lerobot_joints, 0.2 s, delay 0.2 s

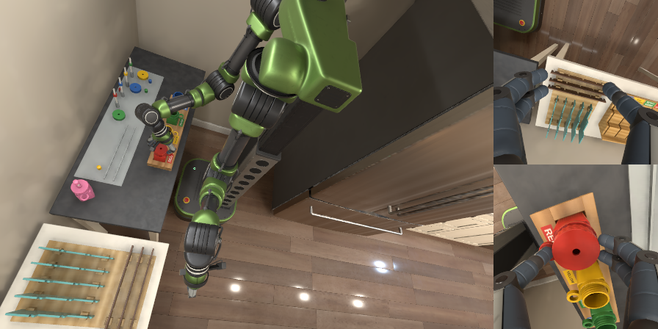R joints -45 13 78 33 -110 64, 350 125 959, 4 -1 -100, 98 -21 5, 56, tips 0 -37 145, 12 36 147, -12 36 146. L joints 81 5 129 -14 -96 -165, 117 632 1191, 0 0 -100, -22 97 0, 70, tips 0 44 146, 12 -43 147, -12 -43 147. Torso joints 828. Base. Camera 213 655 2012, -24 -46 -85, -94 -13 33
{"right_j1.pos": -45.3, "right_j2.pos": 13.3, "right_j3.pos": 78.3, "right_j4.pos": 33.0, "right_j5.pos": -110.5, "right_j6.pos": 63.9, "right_grip.pos": 44, "right_thumb_x.pos": 0.0, "right_thumb_y.pos": -37.3, "right_thumb_z.pos": 145.0, "right_index_x.pos": 11.5, "right_index_y.pos": 36.0, "right_index_z.pos": 146.8, "right_middle_x.pos": -11.5, "right_middle_y.pos": 35.5, "right_middle_z.pos": 146.4, "left_j1.pos": 81.4, "left_j2.pos": 5.5, "left_j3.pos": 129.3, "left_j4.pos": -13.8, "left_j5.pos": -96.3, "left_j6.pos": -164.8, "left_grip.pos": 55, "left_thumb_x.pos": 0.0, "left_thumb_y.pos": 43.9, "left_thumb_z.pos": 145.7, "left_index_x.pos": 11.5, "left_index_y.pos": -42.9, "left_index_z.pos": 146.6, "left_middle_x.pos": -11.5, "left_middle_y.pos": -42.9, "left_middle_z.pos": 146.6, "t1.pos": 828.4, "forward.pos": 0.0, "left.pos": 0.0, "turn_left.pos": 0.0}

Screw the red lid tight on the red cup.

{"right_j1.pos": -45.2, "right_j2.pos": 12.9, "right_j3.pos": 78.8, "right_j4.pos": 33.5, "right_j5.pos": -109.1, "right_j6.pos": 66.3, "right_grip.pos": 30, "right_thumb_x.pos": 0.0, "right_thumb_y.pos": -32.0, "right_thumb_z.pos": 145.1, "right_index_x.pos": 11.5, "right_index_y.pos": 31.7, "right_index_z.pos": 146.9, "right_middle_x.pos": -11.5, "right_middle_y.pos": 31.3, "right_middle_z.pos": 146.5, "left_j1.pos": 81.3, "left_j2.pos": 5.5, "left_j3.pos": 129.3, "left_j4.pos": -13.8, "left_j5.pos": -96.3, "left_j6.pos": -164.8, "left_grip.pos": 56, "left_thumb_x.pos": 0.0, "left_thumb_y.pos": 44.1, "left_thumb_z.pos": 145.9, "left_index_x.pos": 11.5, "left_index_y.pos": -43.3, "left_index_z.pos": 146.6, "left_middle_x.pos": -11.5, "left_middle_y.pos": -43.3, "left_middle_z.pos": 146.6, "t1.pos": 828.4, "forward.pos": -0.1, "left.pos": 0.1, "turn_left.pos": 0.0}
